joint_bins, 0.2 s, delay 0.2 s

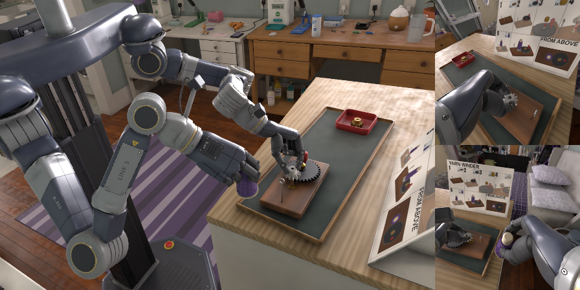R joints 13 53 -39 109 29 -100 64, 506 -34 206, 6 51 -86, 99 -13 0, 28, tips 13 25 124, 24 67 125, 6 69 125, -10 43 56, -22 41 51. L joints 42 62 -82 108 21 -93 115, 548 139 98, 37 -30 -88, -62 -79 1, 8, tips 15 -30 124, 16 -61 125, 7 -45 63, -10 -42 56, -22 -42 51. Torso joints 577. Base. Camera 791 -503 655, -49 66 -57, 85 52 -12

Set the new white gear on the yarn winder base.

128 128 128 128 128 128 128 33 128 128 128 128 128 128 128 128 128 128 128 128 128 128 128 129 126 126 126 125 131 128 0 128 128 128 128 128 128 128 128 128 128 128 128 128 128 128 128 128 128 128
